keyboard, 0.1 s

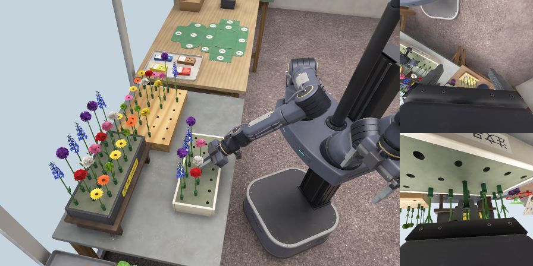R 12 1051 739, -74 65 -18, 23 -1 -97, 13. L 437 679 430, -17 98 -7, 37 0 -93, 110. Base. Camera 1914, 1 75 66, 100 -1 0

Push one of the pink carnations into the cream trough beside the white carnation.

R> f10 x1
